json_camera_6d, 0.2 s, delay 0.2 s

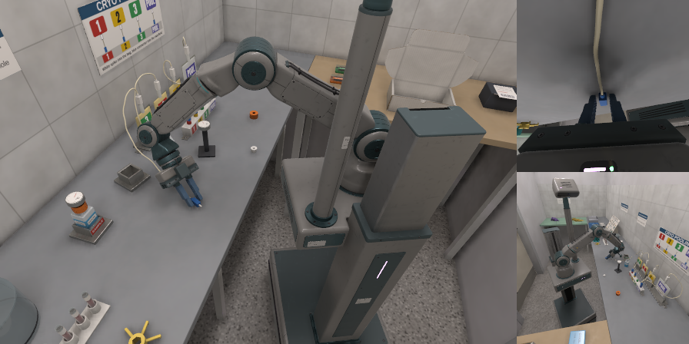R -191 82 920, 46 86 22, 66 -50 56, 24. Base. Camera 711, 3 -73 -69
{"arm": {"position": [-0.191, 0.082, 0.920], "rotation": [-0.594, 0.111, 0.797, 0.659, -0.501, 0.561], "gripper": 0.024}, "base": [0.000, 0.000, 0.000]}

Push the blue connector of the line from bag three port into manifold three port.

{"arm": {"position": [-0.191, 0.083, 0.920], "rotation": [-0.594, 0.111, 0.796, 0.659, -0.500, 0.562], "gripper": 0.000}, "base": [0.000, 0.000, 0.000]}
